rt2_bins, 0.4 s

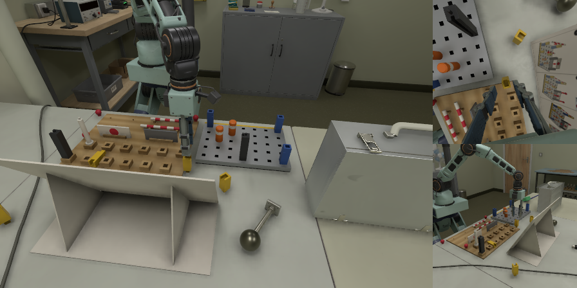R 482 330 116, 1 0 -100, 98 20 1, 45. Base. Camera 961 534 533, -76 -18 -63, -26 97 3

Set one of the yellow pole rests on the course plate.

0 128 128 126 128 128 128 172 128 128 128
